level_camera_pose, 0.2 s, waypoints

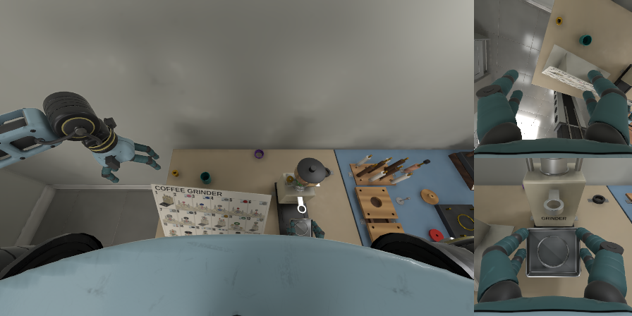R 261 740 81, -2 49 87, 100 0 2, 69, tips 19 -44 132, 19 41 132, -19 52 131, -19 -53 131. L -297 466 217, 0 100 0, 94 0 34, 102, tips 19 59 131, 19 -59 131, -19 -59 131, -19 59 131. Base. Head 0 62. Camera 1591, 0 88 47, 100 0 0
R565685270498549587600500502069t500500500i500500500m500500500r500500500 L426616304500600500594500534102t500500500i500500500m500500500r500500500 B500500500 E500500

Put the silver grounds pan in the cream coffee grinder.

R565686273500549587600501500068m500488501r500512501 L426616304500600500594500535102 B501500500
